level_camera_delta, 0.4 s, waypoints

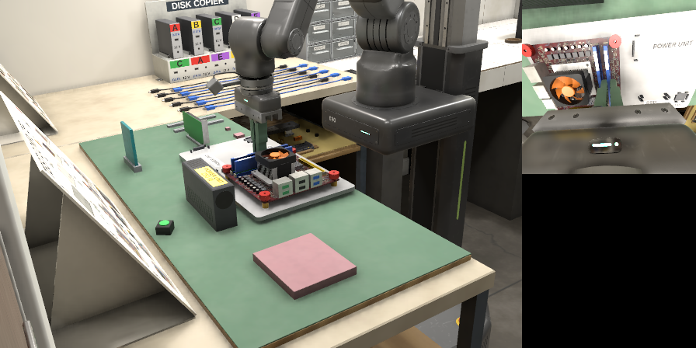R -26 402 1029, -1 100 0, -49 0 87, 4. Base. Camera 483, -2 41 91, 100 6 0

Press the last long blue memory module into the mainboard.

R499500502497500497496 B500500500
